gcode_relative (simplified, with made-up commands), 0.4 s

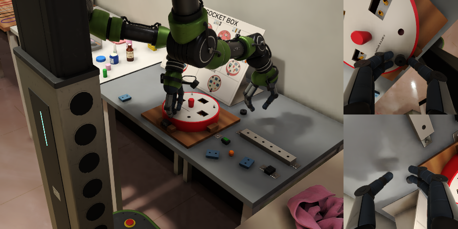R 530 -162 67, -6 3 -100, -87 49 7, 33, tips 0 -25 146, 12 24 146, -12 24 146. L 272 -3 73, 3 2 -100, -86 -51 -4, 31, tips 0 24 145, 12 -23 146, -12 -23 146. Base. Camera -493 -922 836, 53 65 -55, 77 -63 1

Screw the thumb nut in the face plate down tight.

T1 G91 G1 X0.0 Y0.0 Z0.0 A0.0 B0.0 C0.0 S32.9
T2 G91 G1 X0.1 Y0.1 Z-0.1 A-0.7 B0.9 C46.3 S30.1
